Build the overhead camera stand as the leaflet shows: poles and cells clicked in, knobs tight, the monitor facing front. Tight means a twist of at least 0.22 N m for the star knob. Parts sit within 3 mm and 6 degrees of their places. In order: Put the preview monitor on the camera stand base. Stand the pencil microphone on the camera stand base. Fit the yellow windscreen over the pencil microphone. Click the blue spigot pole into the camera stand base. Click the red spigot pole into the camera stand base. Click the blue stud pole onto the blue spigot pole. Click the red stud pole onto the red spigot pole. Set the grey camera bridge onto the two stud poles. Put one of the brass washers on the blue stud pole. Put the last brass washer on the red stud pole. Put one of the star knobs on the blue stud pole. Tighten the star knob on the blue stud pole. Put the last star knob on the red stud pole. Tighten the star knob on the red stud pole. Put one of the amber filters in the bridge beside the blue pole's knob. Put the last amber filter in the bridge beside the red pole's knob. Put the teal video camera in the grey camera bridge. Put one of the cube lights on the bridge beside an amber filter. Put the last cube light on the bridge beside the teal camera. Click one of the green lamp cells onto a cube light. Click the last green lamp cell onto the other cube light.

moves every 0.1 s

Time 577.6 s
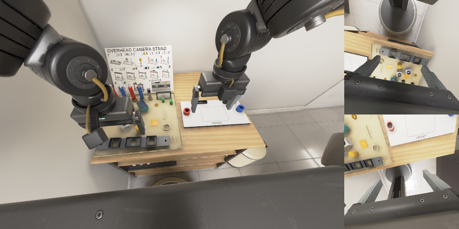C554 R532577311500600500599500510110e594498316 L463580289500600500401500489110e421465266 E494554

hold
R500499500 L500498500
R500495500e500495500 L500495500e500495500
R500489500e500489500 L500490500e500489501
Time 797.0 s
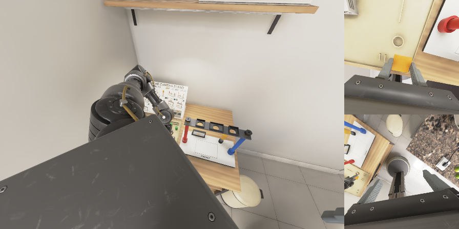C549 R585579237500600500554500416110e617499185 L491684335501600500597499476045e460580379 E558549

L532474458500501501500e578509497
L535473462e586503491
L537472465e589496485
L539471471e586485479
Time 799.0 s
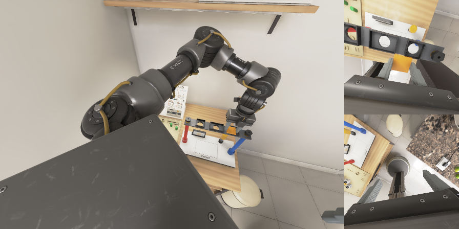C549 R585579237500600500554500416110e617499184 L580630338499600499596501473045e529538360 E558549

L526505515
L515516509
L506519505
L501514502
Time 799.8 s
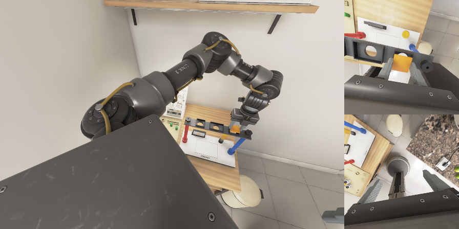C549 R585579238500600500554500416110e617499185 L588635342500600500596500473045e534542357 E558549

L500504501
L501507502
L501508502
L500507501
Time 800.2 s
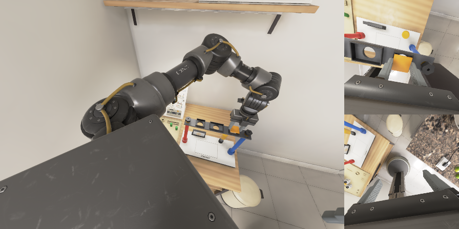C549 R585579237500600500554500416110e617499184 L588638343500600500596500473045e534543357 E558549

hold
hold
hold
hold
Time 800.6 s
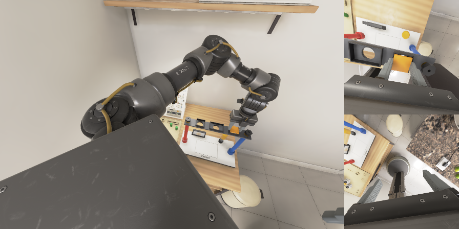C549 R585579238500600500554500416110e617499185 L588639343500600500596500473045e534544357 E558549

L500501500499500501511
hold
L500501500500500500500
hold
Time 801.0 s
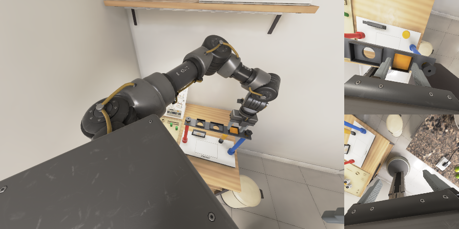C549 R585579238500600500554500416110e617499185 L588639343500600500596500473056e535544357 E558549

L501498500
L500483500
L500466500
L498454501500499500500
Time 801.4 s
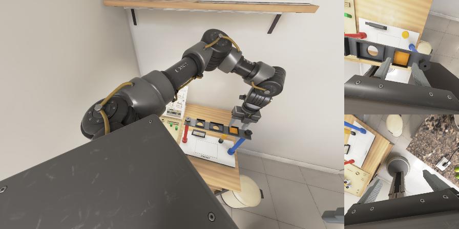C549 R585579237500600500554500416110e617499184 L588630343500600500596500473056e533540357 E558549

L495452503500498500500e491464499
L487465510500495500500e485468504
L479483518500492500500e477481513
L469504526499488501500e471498522
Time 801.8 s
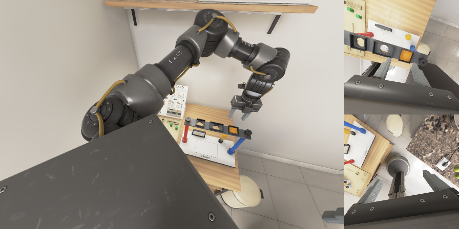C549 R585579238500600500554500416110e617499185 L582618348500600500598500481056e527528360 E558549

L463517533499486500500e466510528
L459524535500485500500
L458525535500484500500
L459524534500484500500
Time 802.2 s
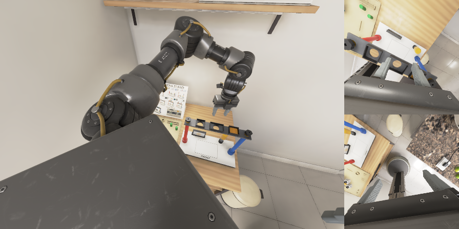C549 R585579237500600500554500416110e617499184 L565628362500600499600500503056e512534371 E558549

L460524532500484501500
L460524532500484501500
L459525533500485500500
L458525533500485500500
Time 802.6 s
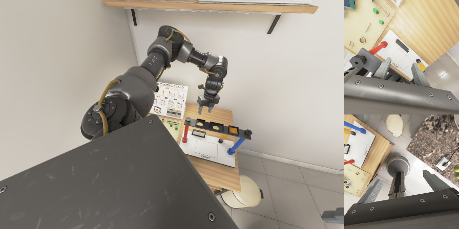C549 R585579238500600500554500416110e617500185 L548638375500600499597500525056e496541379 E558549

L456525531500484500500
L454525528501483500500
L453526524501483500500
L454526521500484500500
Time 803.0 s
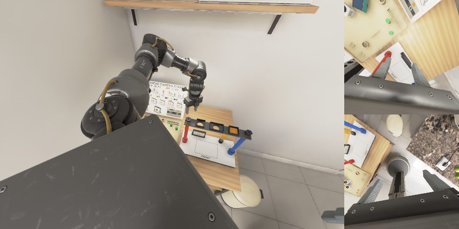C549 R585579237500600500554500416110e617499184 L530649386500600500588500547056e479549383 E558549

L453526520500484500500
L451526517500483500500
L450526514501483500500
L449526511500483500500
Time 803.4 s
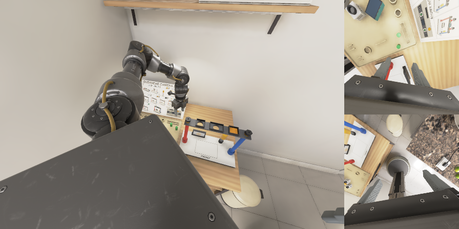C549 R585579237500600500554500416110e617499184 L510660393500600500574500567056e462555383 E558549

L448527508500483500500
L449526505500484500500
L448526502501484500500
L448525500501484500500
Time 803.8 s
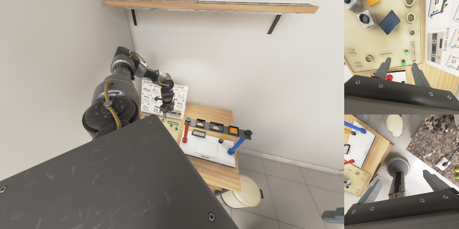C549 R585579237500600500554500416110e617499184 L488671395500600500557500582056e447560380 E558549

L448525497500484500500
L448524495500484500500
L448524494500484500500
L448525493500484500500
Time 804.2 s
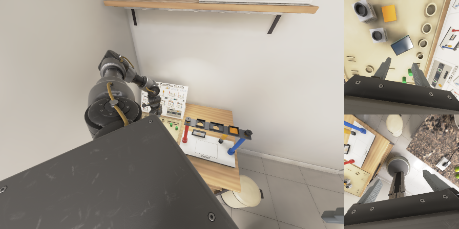C549 R585579237500600500554500416110e617499184 L467681393500600500536500593056e434562376 E558549

L448525493500485500500
L447524493500485500500
L448524494500485499500
L451523494501485499500
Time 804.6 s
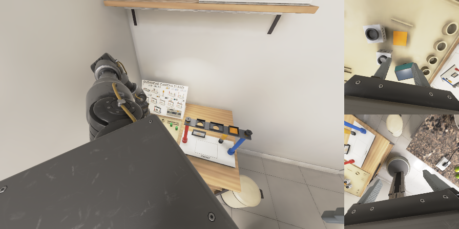C549 R585579238500600500554500416110e617499184 L445691390500600500515500599056e428564373 E558549

L456522494500487500500e494510495
L469521496500491500500e500513498
L482520497500495500500e505516500
L495513499
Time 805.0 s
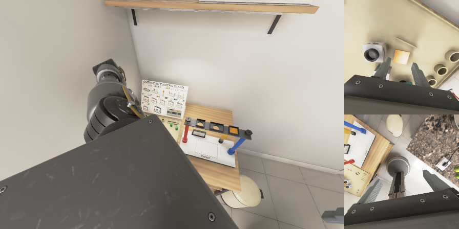C549 R585579238500600500554500416110e617499184 L434700388500600500504500600056e428569372 E558549

hold
hold
L500499499
hold
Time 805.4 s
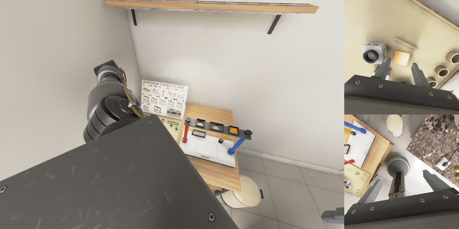C549 R585579238500600500554500416110e617500185 L434700388500600500504500600056e428570372 E558549

hold
L500493500500502500500
L500487500500505500500
L500489500500510500500
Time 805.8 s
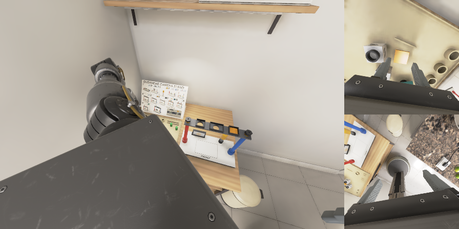C549 R585579237500600500554500416110e617499184 L434697388500600500509500600056e426568372 E558549

L500495500500515500500
L500499500500518500500
L500500500500519500500
L500500500500519500500
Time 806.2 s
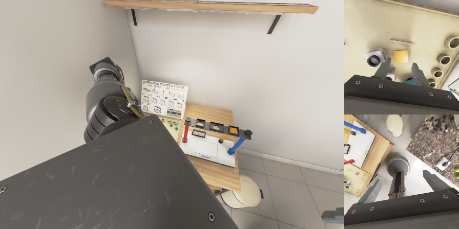C549 R585579237500600500554500416110e617499184 L434697388500600500533500594056e426567372 E558549

L500500499500520500500
L500500499500520500500
L500500499500520500500
L500500500501519500500
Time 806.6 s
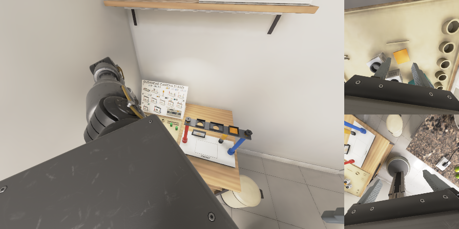C549 R585579238500600500554500416110e617499185 L434697388500600500559500581056e426567372 E558549

L500500500501520500500
L500500500500520500500
L500499499500519500500
L501499499500519500500
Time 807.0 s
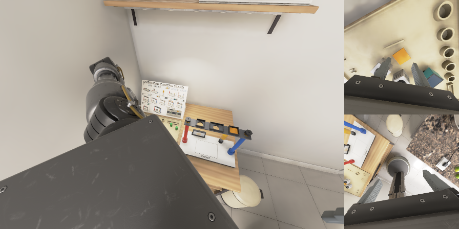C549 R585579237500600500554500416110e617499184 L434697388500600500579500562056e426567371 E558549

L500500499500520500500
L500500500500520500500
L500500500500519500500
L501500500500519500500
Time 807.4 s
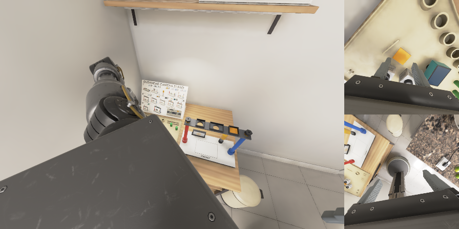C549 R585579237500600500554500416110e617499184 L434697388500600500593500537056e426567371 E558549

L500500499500520500500
L500500499500520500500
L500499499500519500500
L500500500500517500500
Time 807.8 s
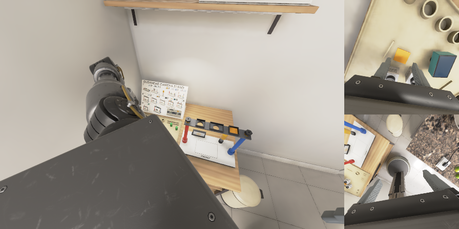C549 R585579238500600500554500416110e617499184 L434697388500600500600500510056e426567372 E558549

L500501500500514500500
L500507500500509500500
L500512500500506500500
L500510500
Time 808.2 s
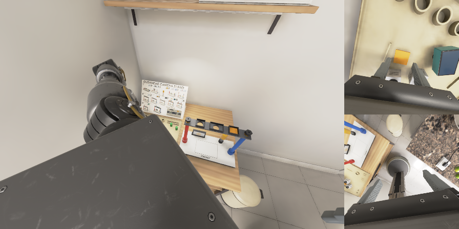C549 R585579238500600500554500416110e617499185 L434700388500600500600500497056e428569372 E558549

hold
hold
hold
hold
L500510500
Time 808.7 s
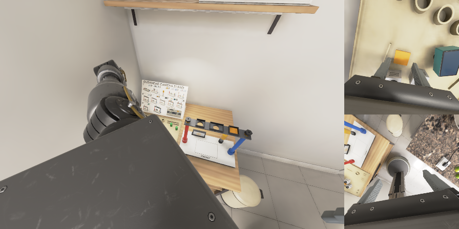C549 R585579238500600500554500416110e617499185 L434700388500600500600500497056e428570372 E558549

L500519501
L500521501
L500517501
L500510499
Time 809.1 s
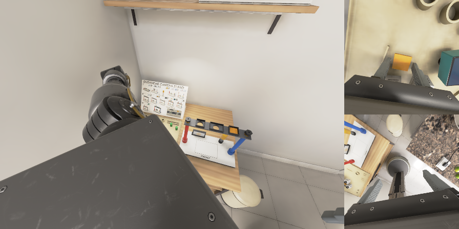C549 R585579237500600500554500416110e617499184 L434708388500600500600500497056e432577372 E558549

hold
hold
L500500500500500500460
L500500500500500500460
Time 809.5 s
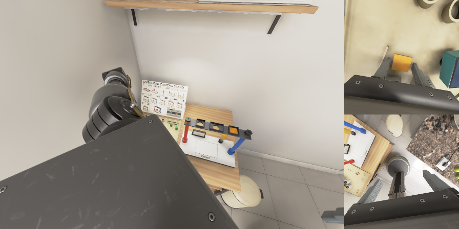C549 R585579238500600500554500416110e617499185 L434709388500600500600500497056e433578373 E558549

L500500500500500500460
L500499500500500500460
L500498500500500500490
L500492500500500500490
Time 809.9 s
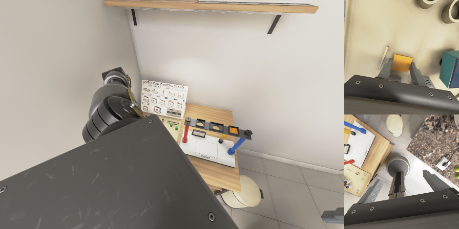C549 R585579237500600500554500416110e617499184 L434708388500600500600500497045e433577372 E558549

L500487500500500500490
L500490500
hold
hold
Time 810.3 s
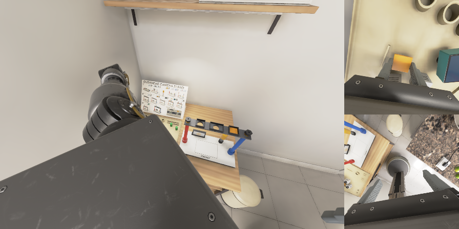C549 R585579238500600500554500416110e617499185 L434705388500600500600500497045e431574373 E558549

hold
hold
hold
L500499499
hold
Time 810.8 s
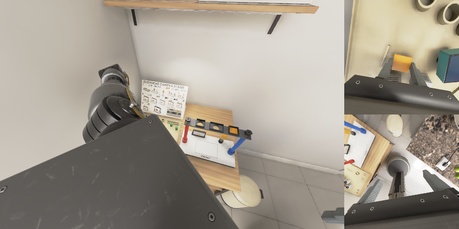C549 R585579237500600500554500416110e617499184 L434705388500600500600500497045e431574372 E558549

hold
L504483501
L510466503
L522458507500501500500
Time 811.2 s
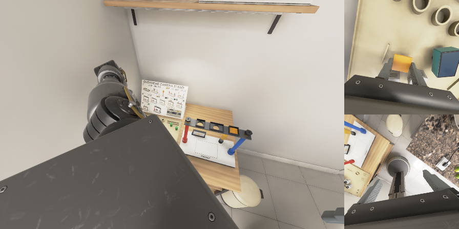C549 R585579237500600500554500416110e617499184 L436698388500600500600500497045e427568372 E558549

L535461509500502500500
L544464511500503500500
L548468513500503500500
L549470514499503500500
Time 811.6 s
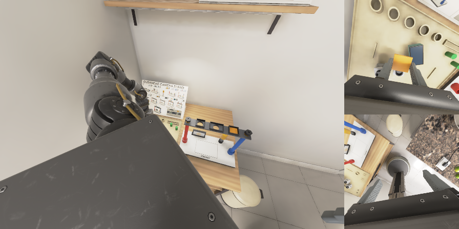C549 R585579238500600500554500416110e617499185 L452683393500600501600500494045e425562372 E558549

R500500501 L549470514
L549469512500502501500
L548469510500503501500
L550468506500504500500
